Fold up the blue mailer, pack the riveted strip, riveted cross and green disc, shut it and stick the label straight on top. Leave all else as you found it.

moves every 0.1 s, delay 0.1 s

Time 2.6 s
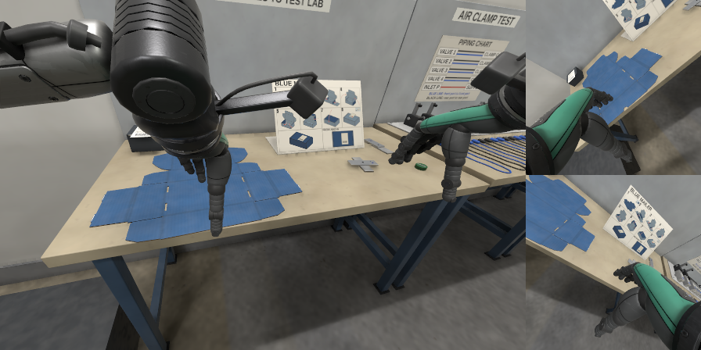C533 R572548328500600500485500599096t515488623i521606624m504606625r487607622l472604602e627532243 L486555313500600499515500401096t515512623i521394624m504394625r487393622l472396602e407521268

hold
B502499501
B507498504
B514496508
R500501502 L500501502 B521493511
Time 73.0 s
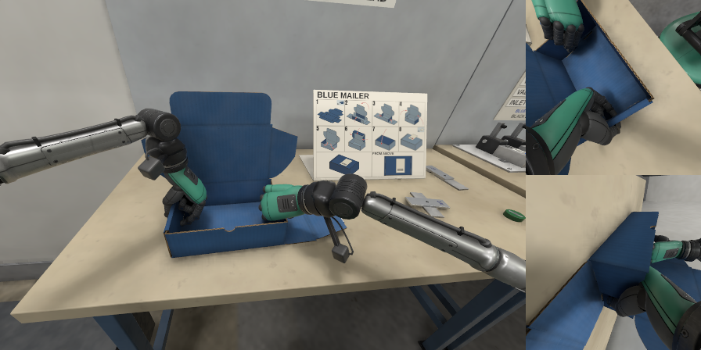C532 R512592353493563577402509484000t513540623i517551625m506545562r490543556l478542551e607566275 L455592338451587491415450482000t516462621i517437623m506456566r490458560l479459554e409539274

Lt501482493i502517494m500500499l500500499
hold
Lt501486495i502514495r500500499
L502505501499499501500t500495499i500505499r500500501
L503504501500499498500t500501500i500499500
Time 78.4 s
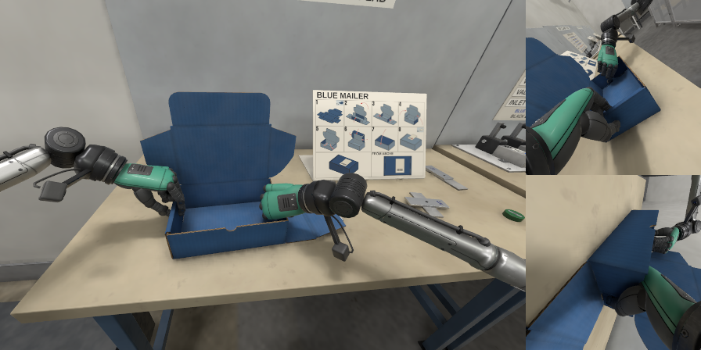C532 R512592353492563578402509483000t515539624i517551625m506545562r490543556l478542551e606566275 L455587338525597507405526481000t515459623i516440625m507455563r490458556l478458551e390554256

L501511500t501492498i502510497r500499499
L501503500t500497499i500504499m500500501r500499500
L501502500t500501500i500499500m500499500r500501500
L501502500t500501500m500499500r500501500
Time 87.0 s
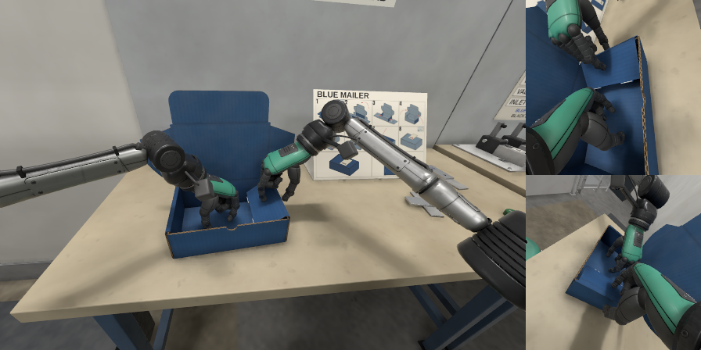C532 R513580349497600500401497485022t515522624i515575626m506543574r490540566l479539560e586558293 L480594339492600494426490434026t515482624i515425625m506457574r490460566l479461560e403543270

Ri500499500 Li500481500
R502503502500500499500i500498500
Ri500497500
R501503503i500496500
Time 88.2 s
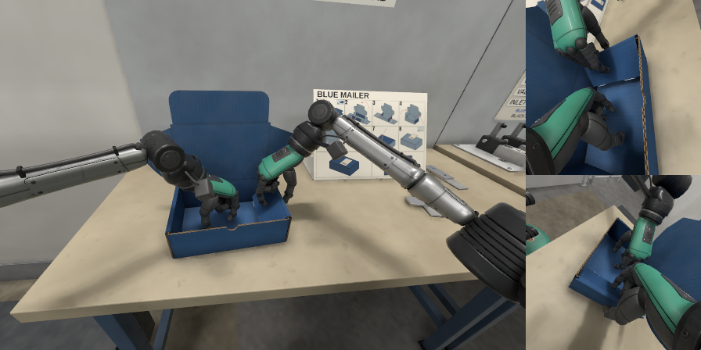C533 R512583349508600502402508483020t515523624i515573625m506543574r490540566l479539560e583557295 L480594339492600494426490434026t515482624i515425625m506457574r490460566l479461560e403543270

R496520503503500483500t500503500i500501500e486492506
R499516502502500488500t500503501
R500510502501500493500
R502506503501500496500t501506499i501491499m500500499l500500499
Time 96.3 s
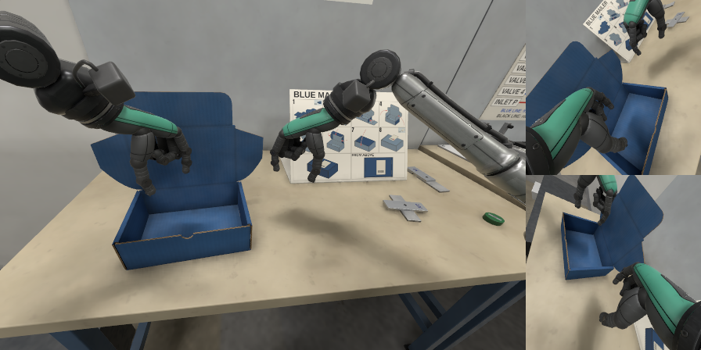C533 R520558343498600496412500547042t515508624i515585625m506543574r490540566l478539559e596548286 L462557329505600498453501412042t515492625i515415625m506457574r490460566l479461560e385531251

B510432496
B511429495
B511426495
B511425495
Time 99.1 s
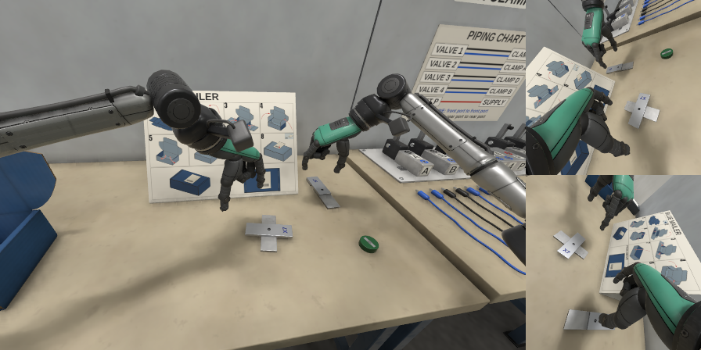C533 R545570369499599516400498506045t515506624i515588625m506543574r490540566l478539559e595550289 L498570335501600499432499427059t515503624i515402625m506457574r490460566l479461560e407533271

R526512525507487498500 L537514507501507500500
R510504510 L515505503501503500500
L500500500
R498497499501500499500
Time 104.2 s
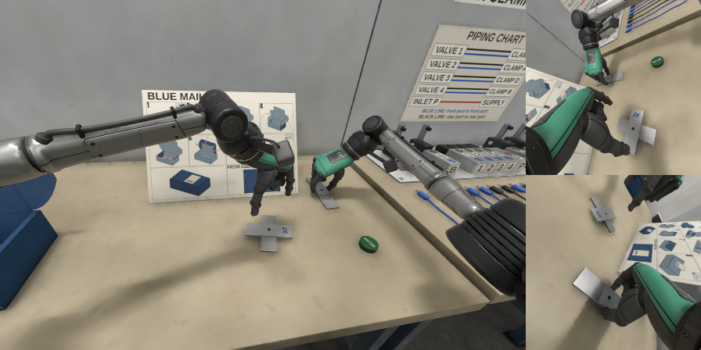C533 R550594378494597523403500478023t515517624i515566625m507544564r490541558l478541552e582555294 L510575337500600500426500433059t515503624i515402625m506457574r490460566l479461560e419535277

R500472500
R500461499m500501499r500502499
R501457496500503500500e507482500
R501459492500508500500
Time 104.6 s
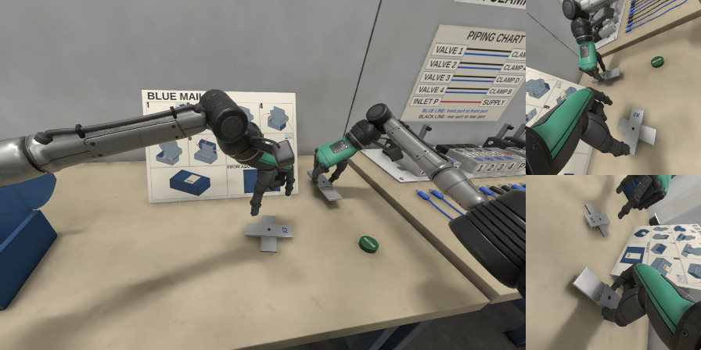C533 R550585378494597523403499478023t515517624i515566625m507545563r490542556l478542551e581551295 L510575337500600500426500433059t515503624i515402625m506457574r490460566l479461560e419535277

R504467486499517500500
R506475478499526501500
R508481472499532502500
R508484468499535502500
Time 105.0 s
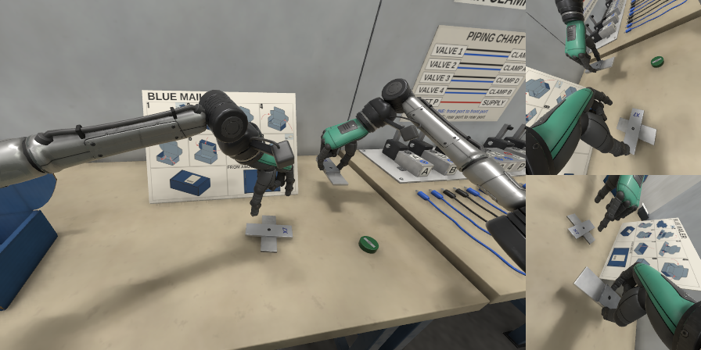C533 R552571373500597523400500499023t515518624i515566625m507545562r490543556l478542551e593550289 L510575337500600500426500433059t515503624i515402625m506457574r490460566l479461560e419535277

R507485468498536502500
R507486468498537502500e535492466
R507485468498537502500
R508485468498537502500
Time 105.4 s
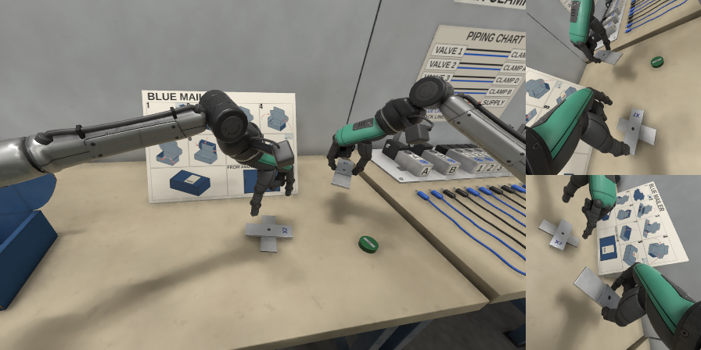C533 R555565360509598519412499547023t515518624i515566625m507545562r490543556l478542551e610550276 L510575337500600500426500433059t515503624i515402625m506457574r490460566l479461560e419535277

R508485469498537502500
R509485470498537502500
R507488476499530501500
R503493487499516500500
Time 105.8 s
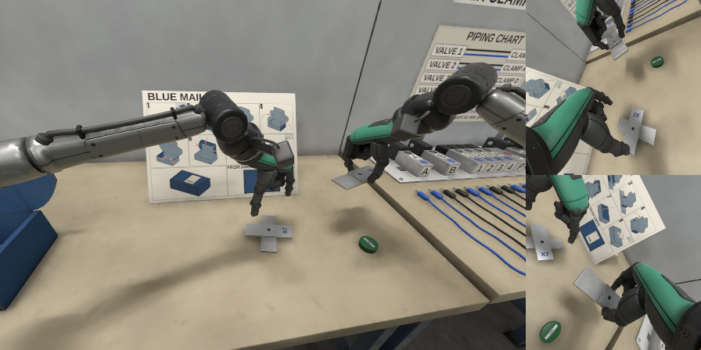C533 R559560348515598510447499585023t515518624i515566625m507545562r490543556l478542551e617546266 L510575337500600500426500433059t515503624i515402625m506457574r490460566l479461560e419535277

hold
hold
hold
hold
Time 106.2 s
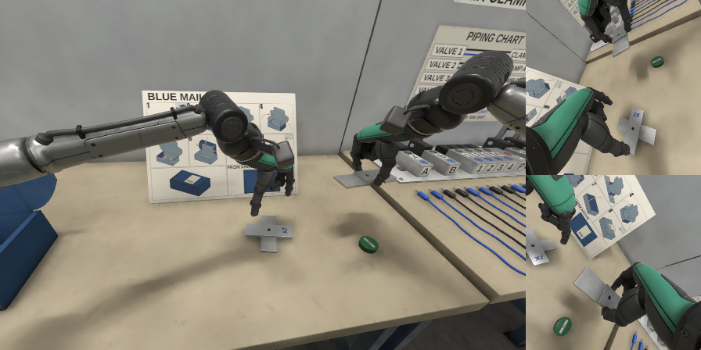C533 R560558344516598507460500592023t515518624i515566625m507545562r490543556l478542551e618545266 L510575337500600500426499433059t515503624i515402625m506457574r490460566l479461560e419535277

hold
hold
L499499499
hold
hold
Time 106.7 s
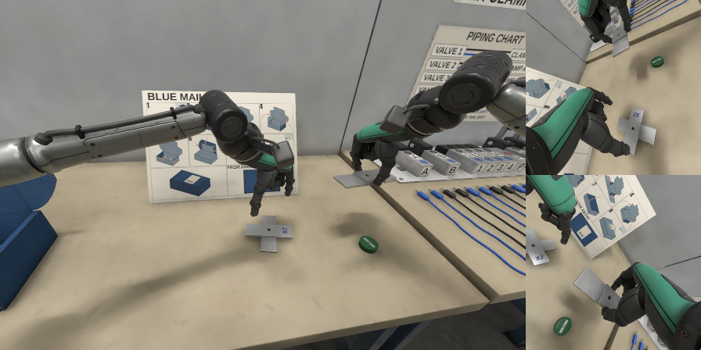C533 R560558344516598507460500591023t515518624i515566625m507545562r490543556l478542551e618545266 L510575337500600500426500433059t515503624i515402625m506457574r490460566l479461560e419535277

hold
L499517499500499500500
L499534500500498500500
L498542500500497500500
R500499500 L498537500e497513500
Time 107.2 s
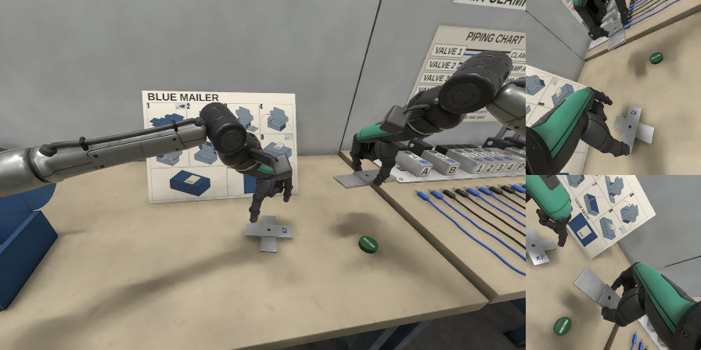C532 R560558344516598507459500591023t515518624i515566625m507545562r490543556l478542551e618545266 L509581337500600500427499432059t515503624i515402625m506457574r490460566l479461560e418538277

L499531499
L500526499
L500515499
hold
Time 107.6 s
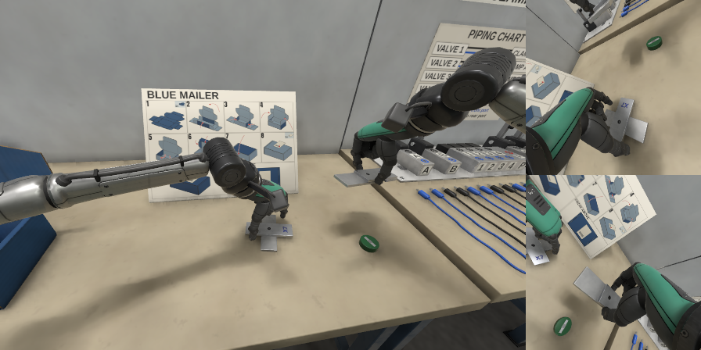C533 R560558344516598507460500591023t515518624i515566625m507545562r490543556l478542551e618545266 L509594336500600500428500431059t515503624i515402625m506457574r490460566l479461560e417543277

Rt500522495
hold
hold
Lt500496500i500505500
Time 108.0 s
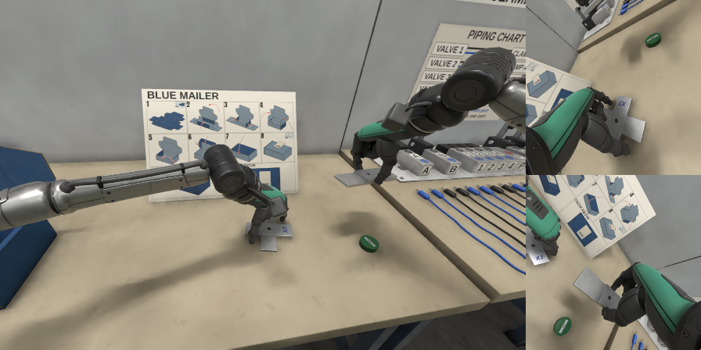C533 R560558344516598507459500591023t514518624i515567625m507545562r490543556l478542551e618545266 L509595336500600500428500431059t515503624i515402625m506457574r490460566l479461560e417544277

L500500500
Lt500496500
Lt500496500i500504500
Lt500496500i500504500
Lt500496500i500504500
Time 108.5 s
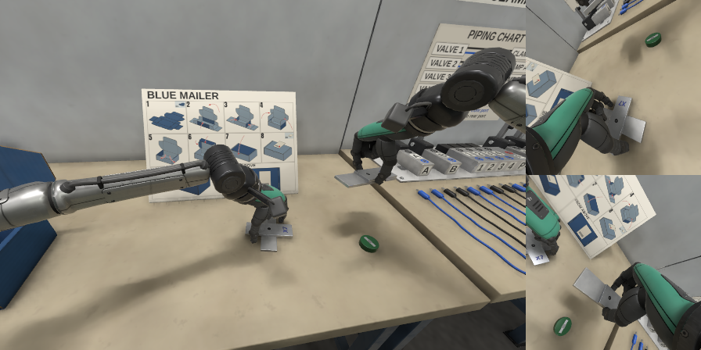C533 R560558344516598507459500591023t514518624i515567625m507545562r490543556l478542551e618545266 L509596336500600500428500431050t515498625i515409626m506457574r490460566l479461560e417544277

Lt500496500i500504500
Lt500496500i500504500
Lt500496500i500504500
Lt500496500i500505500
Lt500497500i500505500
Lt500497500i500505500
Rt502522495i503480494 Lt500497500i500499500
Li500503500
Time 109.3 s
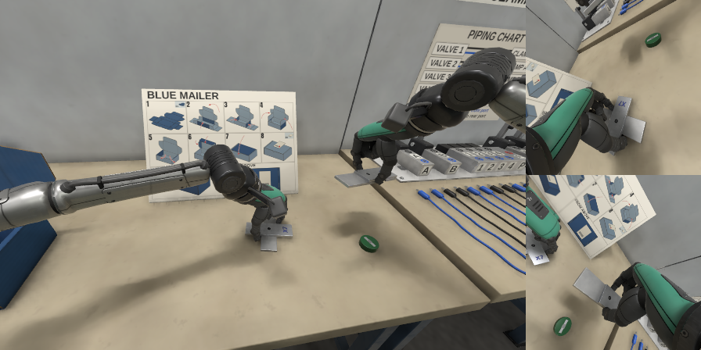C533 R560558344516598507459500591023t514518624i515567625m507545562r490543556l478542551e618545266 L509595336500600500428500431038t515491625i515418626m506457574r490460566l479461560e417544277

Lt501489499i501511499m500500498r500500498l500500498
Ri504478493 Lt501481498i502520497m500500497r500500497l501500497
Lt501480497i502520496
Lt501477496i502522496m500500497r500500497l501499497
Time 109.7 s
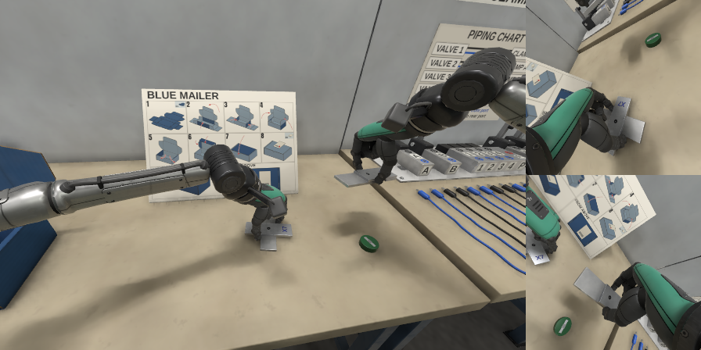C533 R560558344516598507459500591023t514518624i515567625m507545562r490543556l478542551e618545266 L509595336500600500428500431033t515487624i515421625m506457572r490460564l479461558e417544277

Li502522496m501500497r500500497
Lm501500497l500500498
Lm500500497r500500497l500500498
hold
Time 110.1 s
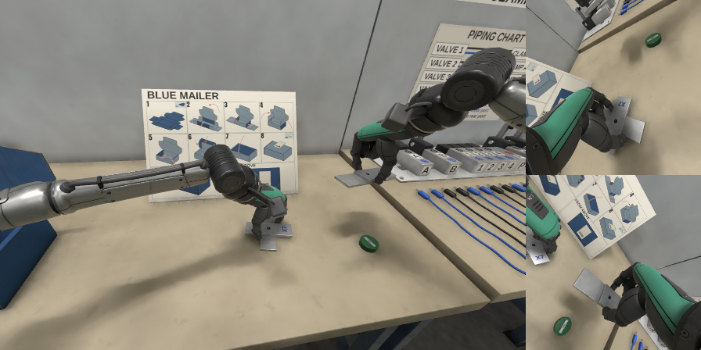C533 R560558344516598507459500591023t514518624i516567625m507545562r490543556l478542551e618545266 L509595336500600500428500431031t515486624i515422625m507457569r490460561l479460555e417544277

Rt503521496 Lm500500497r500499497l500499498
hold
Lm500500497l500499498
Lm500499498r499499499
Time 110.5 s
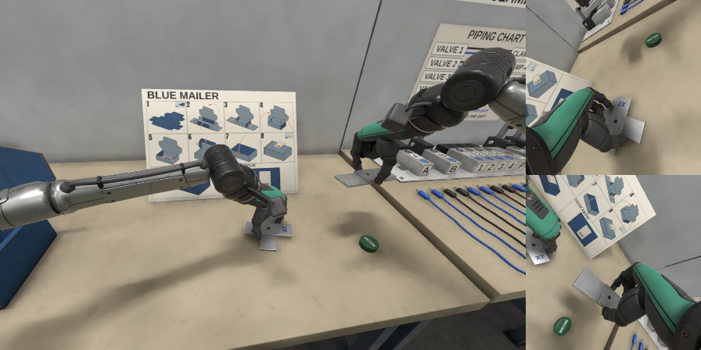C533 R560558344516598507459500591023t515518624i516567625m507545562r490543556l478542551e618545266 L509595336500600500428500431031t515486624i515422625m507456565r490459558l479459553e417544277

hold
hold
Lm500499499r500499499
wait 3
R496499499500501501500 L500491500
R492500499t503522495i502479493 L500481500
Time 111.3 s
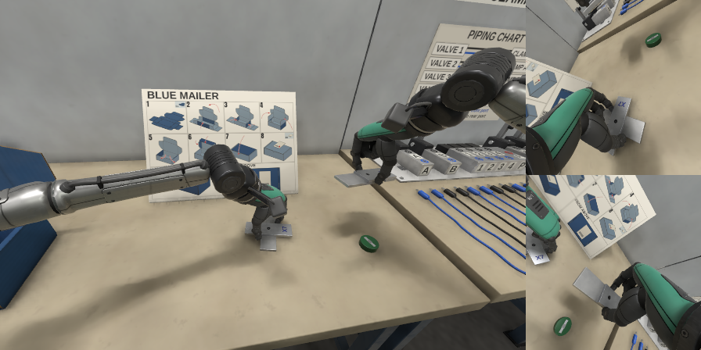C533 R560558344516598507460500591023t515518624i516567625m507545562r490543556l478542551e618545266 L509595336500600500428500431032t515486624i515422625m506455563r490458556l478459551e417544277

R490500499500501501500e498498503 L500468500t502477496i502523495r500499499
R491500498 L499461499
R491499498500501501500 L492457497500499500500
R490500498 L482462494
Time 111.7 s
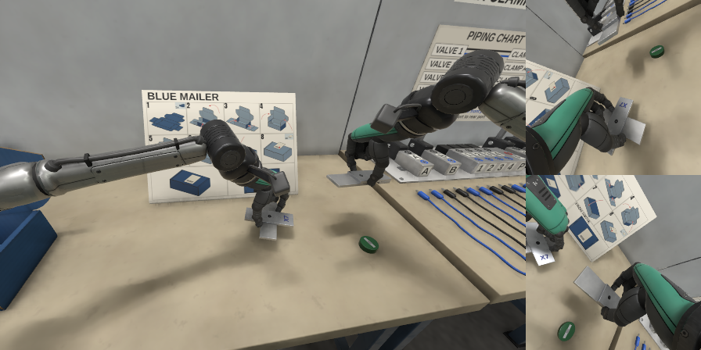C533 R556559344515599507461500592023t516518624i515567625m507545562r490543556l478542551e617545267 L509583337500600500428500431031t515485624i515423625m506455563r490457556l478459551e417539277

R490500499499501501500 L466469491500498500500e473486485
R490500499 L453477487500498500500e462490477
R490500498500501502500 L442482483500497500500e456495470
R490499498 L437485482500497500500e454501464
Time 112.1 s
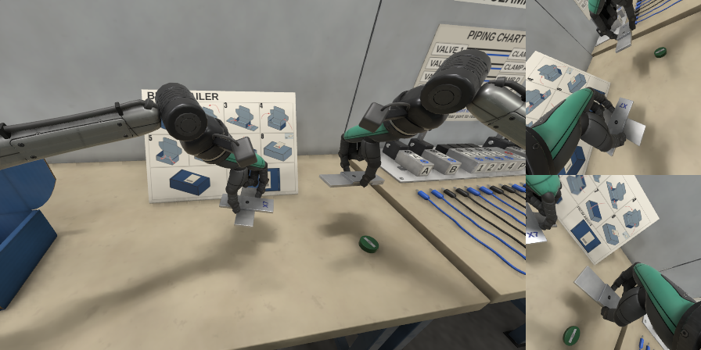C533 R552559343513599505462500592023t516518624i515567625m507545562r490543556l478542551e615545270 L494571332500600500430500428030t516484624i515424625m506455563r490457556l478459551e407534271

R491499498500501501500 L435486482500497500500e457501460
R491500498 L435487481499497500500e461500457
R490500499500501501500t500522495 L435487481499497501500
R490500498 L435487481499497501500
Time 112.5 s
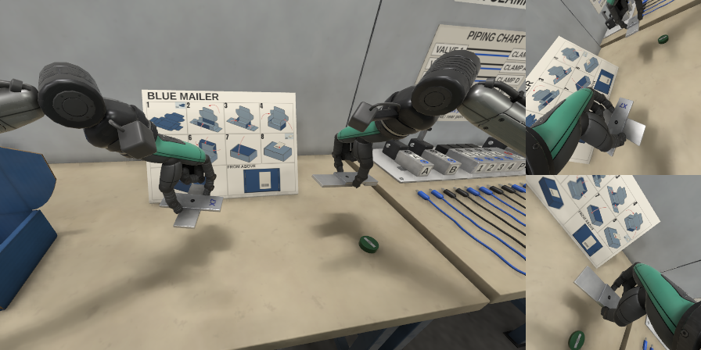C533 R548559343512599505463499593023t516518624i515567625m507545562r490543556l478542551e614546271 L468566326501600501433501425030t516484624i515424625m506455563r490457556l478459551e390534256

R491500499499501501500 L435487482499497501500
R491500498499501501500 L435487482499496500500
R490500499500501502500 L435487481499496500500
R490500498 L435487481499497501500
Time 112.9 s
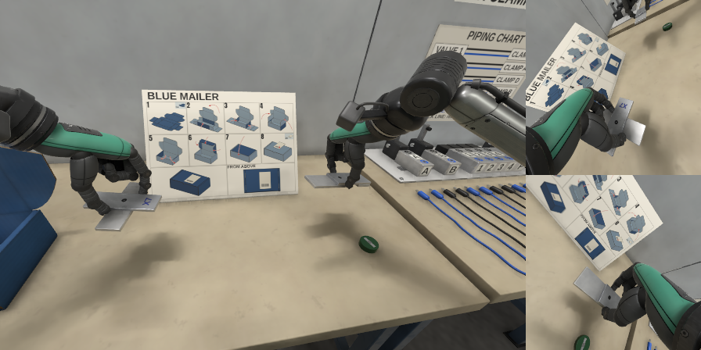C533 R544560343510599504464500593023t515518624i515567625m507545562r490543556l478542551e612547274 L442561319501600500437501422030t516484624i515424625m506455563r490457556l478459551e379536237

R491500498500501501500 L435487481499497501500
R492500499 L439487483499497500500
R495499500 L460492489
L483497495
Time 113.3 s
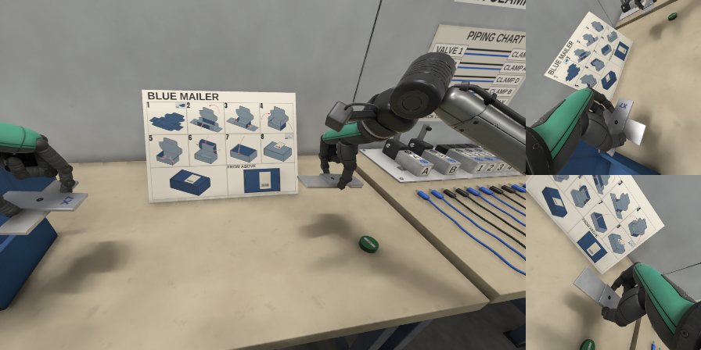C533 R541560342509599504465499594023t515518624i515567625m507545562r490543556l478542551e610547276 L417556312501600500441501419030t516485624i515424625m506455563r490457556l478459551e374538221

L498499499500500501500
Lt500477495i502522495
R500499499 L501499500
B500502500
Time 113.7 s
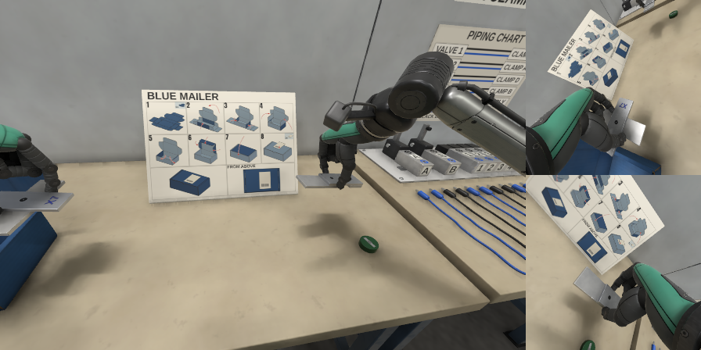C533 R541560343509600504466499594023t515518624i515567625m507545562r490543556l478542551e610547276 L416556312500600500441500419030t515484624i515424625m506455563r490457556l478459551e374538219

B499507501
B499515502
R498498499500500500500 B498524504
B497533505
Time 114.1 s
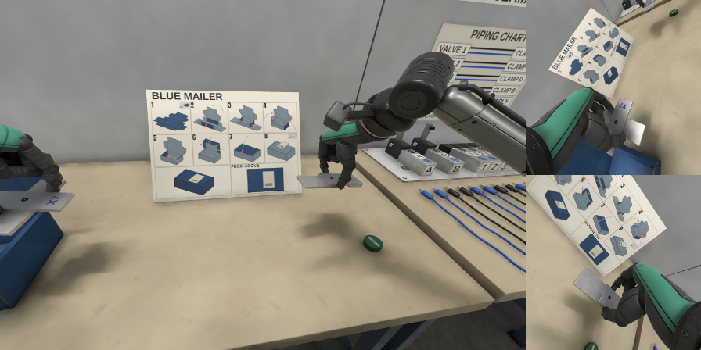C533 R540560342509600504466499594023t515518624i515567625m507545562r490543556l478542551e610547276 L416555312500600500441500419030t515484624i514424625m506455563r490457556l478459551e374538220

B496540506
B496547506
B496553507
B495558508
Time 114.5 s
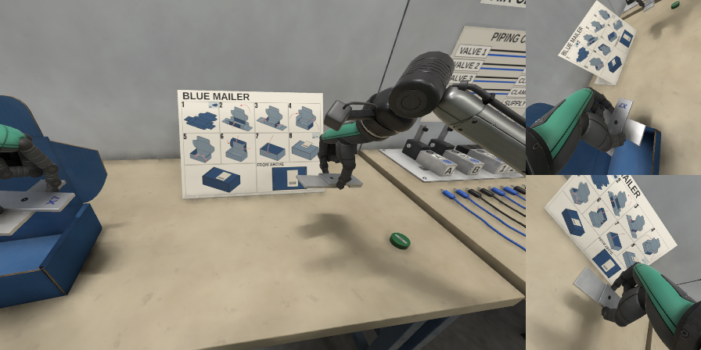C533 R540560342509600504465499594023t515518624i515567625m507545562r490543556l478542551e612547276 L416556312500600500441500419030t515484624i514424625m506455563r490457556l478459551e376538220

R498499499 B494561509
B494564510
B494566510
B494567509
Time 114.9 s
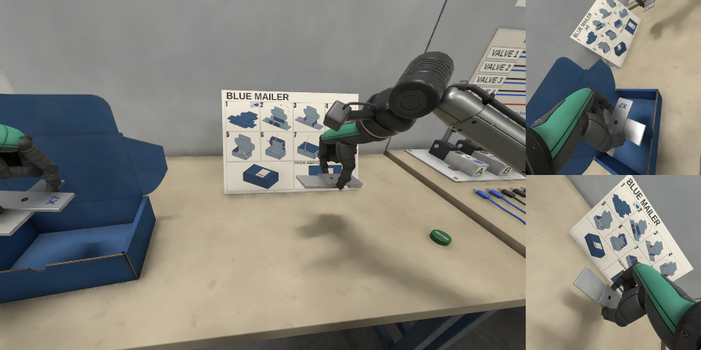C533 R540560342509600504465499594023t515518624i515567625m507545562r490543556l478542551e613547277 L416556312500600500441500419030t515484624i514424625m506455563r490457556l478459551e377538221

B494566509
B495563509
B495560509
B495556508
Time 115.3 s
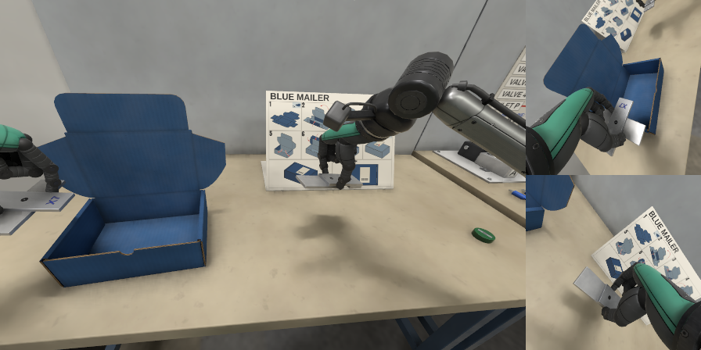C533 R540560342509600504465499594023t515518624i515567625m507545562r490543556l478542551e613547277 L416556312500600500441500419030t515484624i514424625m506455563r490457556l478459551e377538220

B495550507
B496544506
B497537505
B498529504
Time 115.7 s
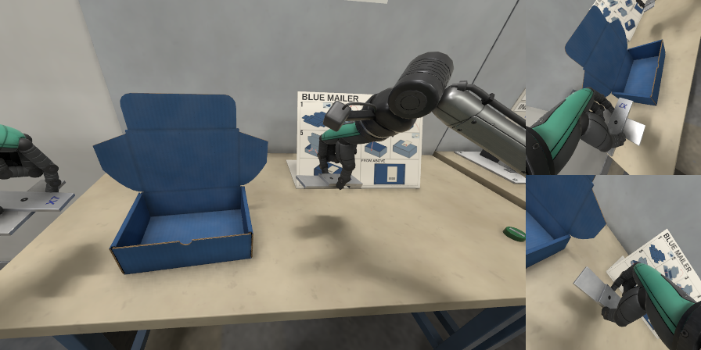C533 R540560342509600504465499594023t515518624i515567625m507545562r490543556l478542551e612547277 L416556312500600500441500419030t515484624i514424625m506455563r490457556l478459551e376538220

B498520503
Lt499478496 B499512502
Rt500522495
hold
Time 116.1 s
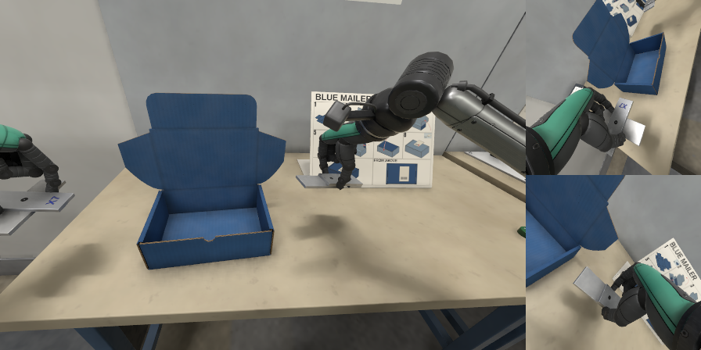C533 R540560342509599504465499594023t515518624i515567625m507545562r490543556l478542551e611547276 L416556312500600500441500419030t514484624i514424625m506455563r490457556l478459551e374538220

hold
hold
hold
hold
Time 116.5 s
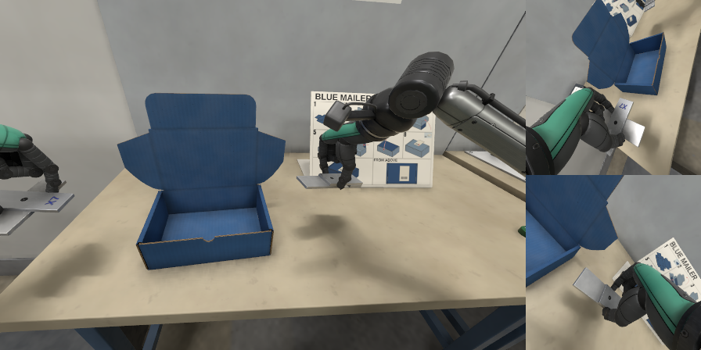C533 R540560342509600504465499594023t513518624i515567625m507545562r490543556l478542551e610547276 L416556312500600500441500419030t513484624i514424625m506455563r490457556l478459551e374538219

hold
R478502498501501499500 Lt502477495
R454504496501502497500 L500499501
R439505494501503496500
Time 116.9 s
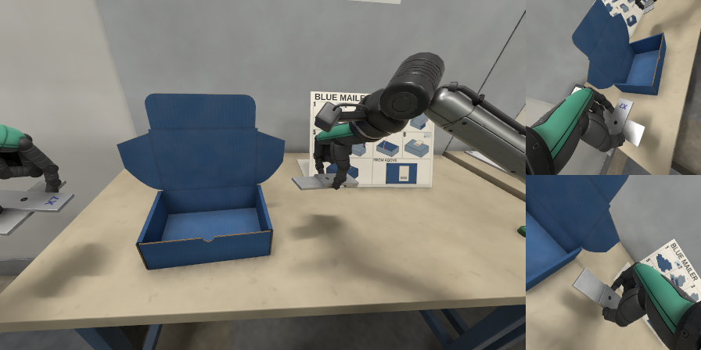C533 R535561342509599505466499594023t513518624i515567625m507545562r490543556l478542551e608548278 L416556312500600500441500419030t513484624i514424625m506455563r490457556l478459551e373538220

R439505495501504495500 L499501501
R441505495502503496500e450496530 L501500501
R442505494502503496500t503522496i504480494e448493526
R442505494502503496500e445493522 L501499501
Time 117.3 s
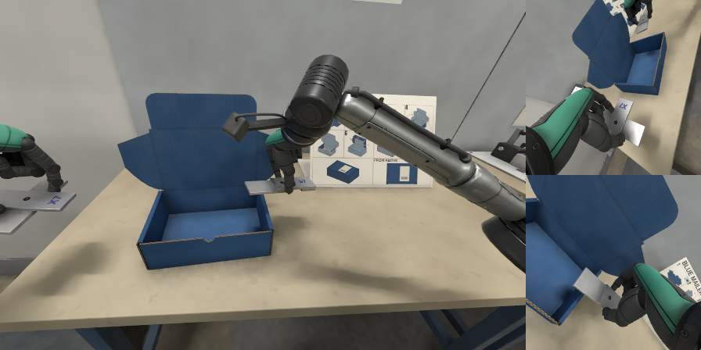C533 R511563341516599505471500596023t513518624i515567625m507545562r490543556l478542551e589548292 L416556312500600500441500419030t514484624i514424625m506455563r490457556l478459551e374538220

R441506495502503496500e443494518
R441505495502503497500e442493512 L500499501
R446505495501503497500i502479493e445493507 L500499501
R465502496501502498500
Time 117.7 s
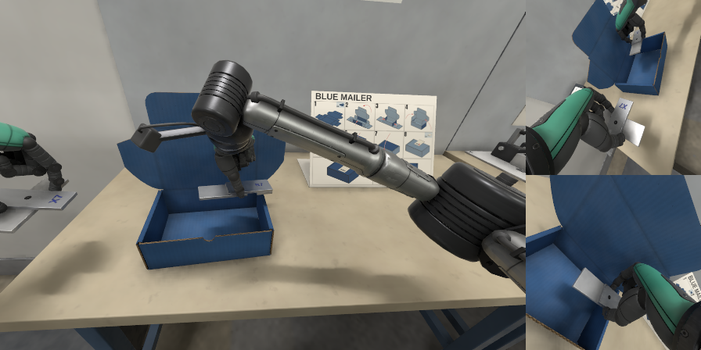C533 R488566339522597505475500597023t514518624i517567626m507545562r490543556l478542551e567545299 L416556313500600500441500419030t514484624i514424625m506455563r490457556l478459551e374538220

hold
R500499500
hold
hold
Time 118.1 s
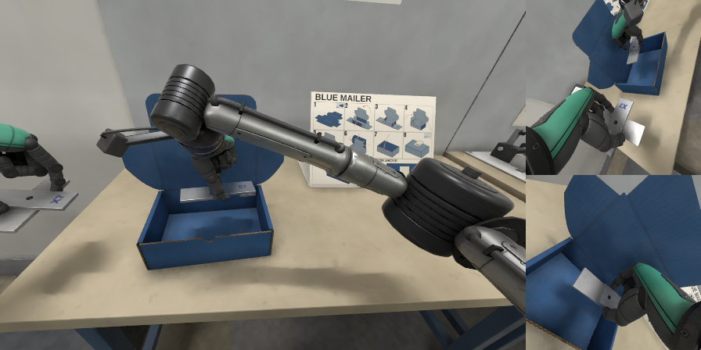C533 R482566339523597506477500597023t514518624i517567626m507545562r490543556l478542551e557544300 L416556313500600500441500419030t514484624i514424625m506455563r490457556l478459551e374538221

R501518501t504522495 L500499499
R501536502
R502546502
R502541501
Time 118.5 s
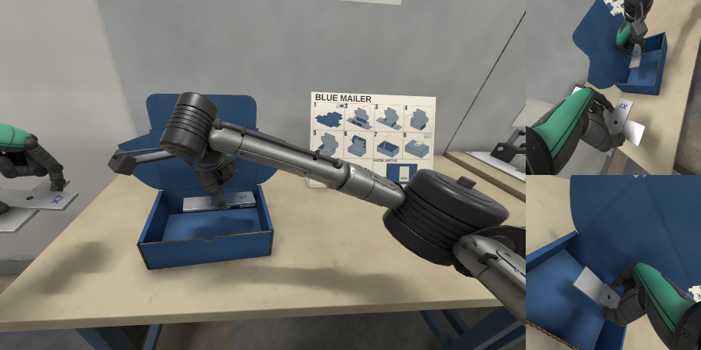C533 R482576339523597506477500597023t515518624i517567626m507545562r490543556l478542551e558548300 L416556313500600500441500419030t514484624i514424625m506455563r490457556l478459551e374538221

R501536500
R500530499e505511498
R500523499
R500516499
